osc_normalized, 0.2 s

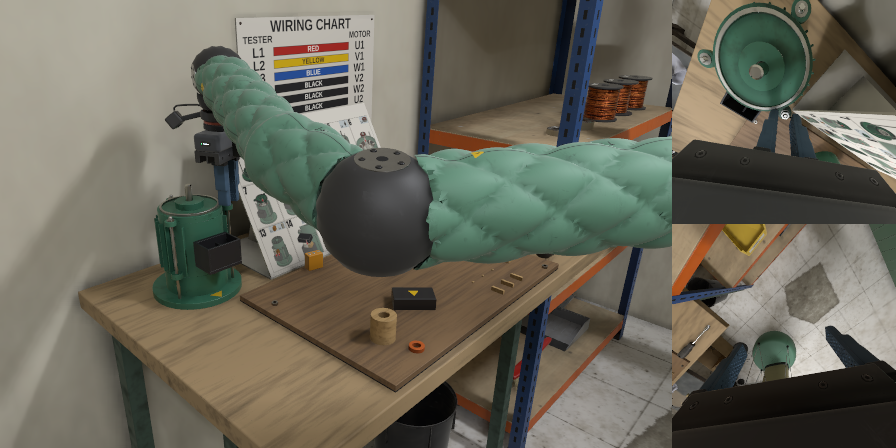R 686 -276 1133, 0 0 -100, 0 -100 0, 110. L 625 877 974, 0 0 -100, 80 -61 0, 17. Base. Camera -301 958 1296, 89 -27 -38, -29 -96 0

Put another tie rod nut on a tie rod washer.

[0.000, 0.000, 0.000, 0.000, 0.000, 0.000, -1.00, -0.004, -0.012, 0.089, 0.000, 0.000, 0.000, 0.69, 0.000, 0.000, 0.000]
